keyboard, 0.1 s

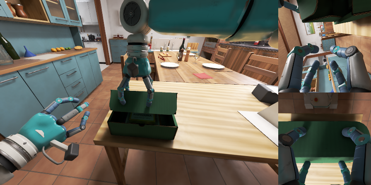R -7 178 263, -2 99 -12, -64 8 76, 98, tips 0 -55 123, 53 0 123, 0 56 123, -57 0 123. L -184 195 221, 29 10 95, 54 81 -25, 36, tips 0 25 124, 25 0 123, 0 -25 123, -25 0 123. Base. Head 5 32. Camera 1109, 0 53 85, 100 0 0

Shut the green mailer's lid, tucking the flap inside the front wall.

R> f3 i2 x11 thumb 0 -5 0 index 6 0 0 middle 0 -2 0 ring 2 0 0
